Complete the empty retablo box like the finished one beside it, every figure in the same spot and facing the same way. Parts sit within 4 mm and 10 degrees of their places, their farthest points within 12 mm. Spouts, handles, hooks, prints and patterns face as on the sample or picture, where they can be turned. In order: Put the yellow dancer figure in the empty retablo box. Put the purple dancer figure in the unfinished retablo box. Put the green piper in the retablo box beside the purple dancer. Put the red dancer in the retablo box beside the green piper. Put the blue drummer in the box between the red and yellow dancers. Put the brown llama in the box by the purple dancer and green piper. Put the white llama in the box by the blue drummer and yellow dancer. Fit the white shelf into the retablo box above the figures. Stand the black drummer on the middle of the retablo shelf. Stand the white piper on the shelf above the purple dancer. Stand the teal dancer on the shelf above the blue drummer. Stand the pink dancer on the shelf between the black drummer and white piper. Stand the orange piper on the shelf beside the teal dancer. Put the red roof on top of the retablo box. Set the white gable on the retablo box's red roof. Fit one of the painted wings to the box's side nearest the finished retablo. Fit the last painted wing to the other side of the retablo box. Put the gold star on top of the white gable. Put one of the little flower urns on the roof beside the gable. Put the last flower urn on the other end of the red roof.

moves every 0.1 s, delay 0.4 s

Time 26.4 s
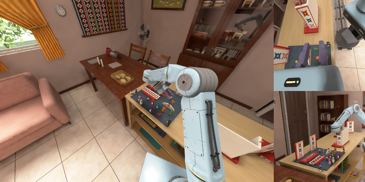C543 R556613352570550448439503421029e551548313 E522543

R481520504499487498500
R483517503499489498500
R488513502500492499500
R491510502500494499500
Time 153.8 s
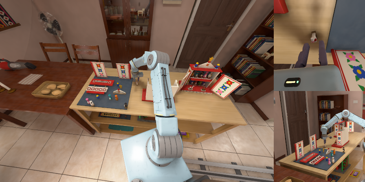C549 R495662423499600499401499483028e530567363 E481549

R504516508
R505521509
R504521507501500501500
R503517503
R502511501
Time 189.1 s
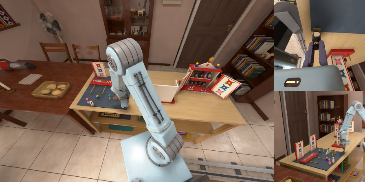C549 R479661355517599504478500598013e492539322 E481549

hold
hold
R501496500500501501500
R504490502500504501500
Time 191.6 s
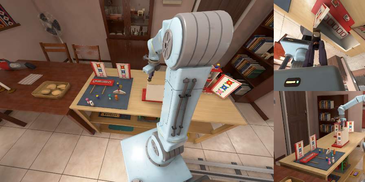C549 R529603375501600499572500569013e530519301 E481549

R520533502495515498500
R516530500496514498500
R513525500497512499500e504510520
R508517499498508499500
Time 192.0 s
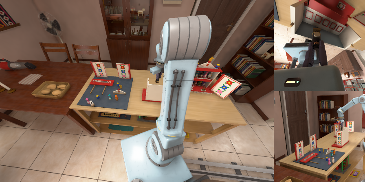C549 R543613379503600492588501548013e529523313 E481549

R505511500499504500500
R502505500499502500500
hold
hold
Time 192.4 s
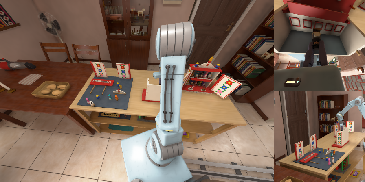C549 R551626380504599484596501528013e530529324 E481549

hold
hold
hold
hold
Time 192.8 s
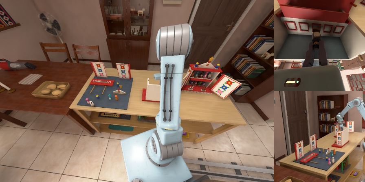C549 R552629380503598483597501523013e530530327 E481549

R500502500501500500500
R499505500
R499508500
R500509500500501500500
R500509500
R500507500
R500505501
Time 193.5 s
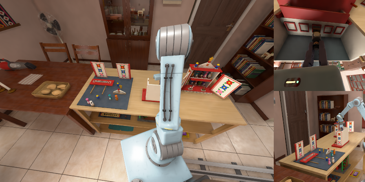C549 R552631380503599484597500523013e530530327 E481549

hold
R500500500
hold
R500500500500500500510
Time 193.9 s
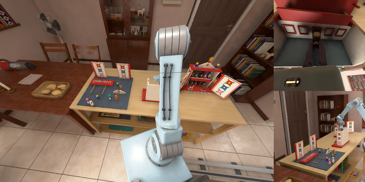C549 R552634380503599483597500523013e530532329 E481549

R500500500500500500507
hold
hold
hold
R501497500
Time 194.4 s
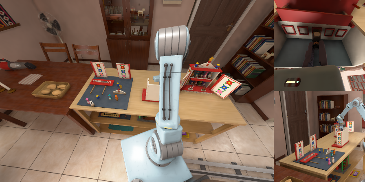C549 R552634380503599484597501523018e530532329 E481549

R501493501
R501487501
R500483502
R500485501
R500490501
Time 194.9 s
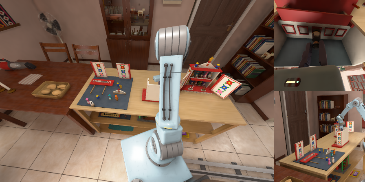C549 R552634380503599483597501523020e530532329 E481549

R500495501
hold
hold
R499496503500499500500
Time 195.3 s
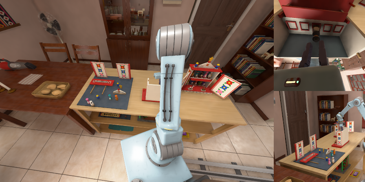C549 R552627381503599484597501523020e530530326 E481549

R498492508500497500500
R493486512501493500500
R488481513501490501500
R480480506501488502500
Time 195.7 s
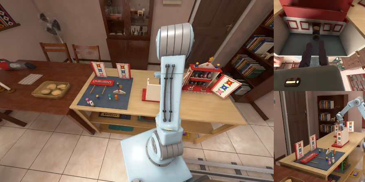C549 R552626381503599483597501523020e530529325 E481549

R474483499500486501500
R472488492500486501500
R474493489501488501500
R480497489501492501500
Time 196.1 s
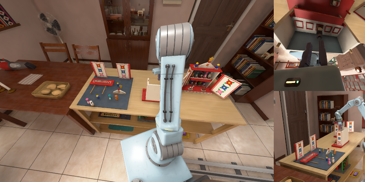C549 R548619386504599485594501534020e529529325 E481549

R484498490500494501500
R483499489500493501500
R477499486500491501500
R469499483500488501500
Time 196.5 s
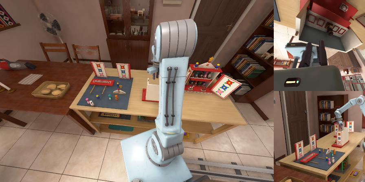C549 R536615382505599487586502552020e527526318 E481549

R462500480500484502509
R459501480501483502500
R459502482501483502500
R464503485500485502500
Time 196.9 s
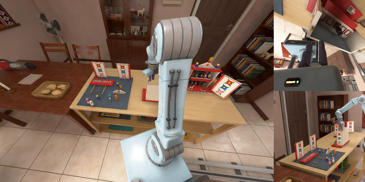C549 R527614376505599488578503562020e526524312 E481549

R471503488500487502500
R480503493500491501500
R485502495500493501500
R484503495500493501500
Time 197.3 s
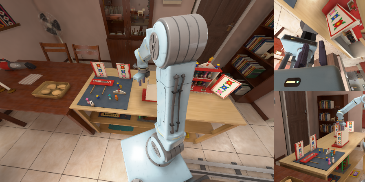C549 R510615368505599490560504580029e523521305 E481549

R479503493500492501500
R471505492500488501500
R465507491501485502500
R459509491501483502500
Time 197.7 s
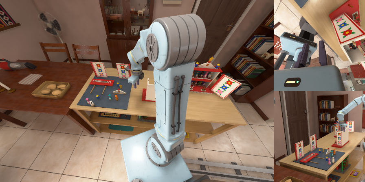C549 R501616364505599491548505587029e521521304 E481549

R457510491500482502500
R458510492500483502500
R462510494500485502500
R469509496500487502500e489507510
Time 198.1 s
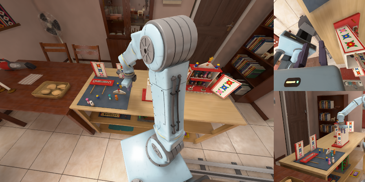C549 R488619360505600493530505595029e518522304 E481549

R476507497500490501500e492505508
R483505498501493501500
R484505498501494501500
R478507499500491501500
